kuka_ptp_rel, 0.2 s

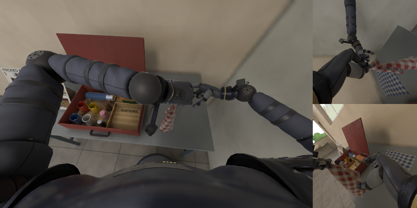R joints 3 69 -19 115 126 -41 2, 410 -189 296, -29 83 -47, 94 33 0, 71, tips 15 4 124, 24 89 126, 6 90 125, -10 40 66, -21 39 60. L joints 88 16 -85 133 49 -68 12, 358 -105 377, 58 -8 -81, 15 99 1, 0, tips 14 -42 123, 25 -48 125, 6 -44 124, -10 -43 56, -22 -42 51. Torso joints 829. Base. Head -3 58. Camera 118 -4 726, 53 -3 -85, -5 -100 0

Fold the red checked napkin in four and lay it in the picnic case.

R: PTP_REL {A1 -0.61, A2 0.60, A3 0.20, A4 0.56, A5 -0.01, A6 0.83, A7 0.24}
R: GRIP(70.9)
L: GRIP(0.4)
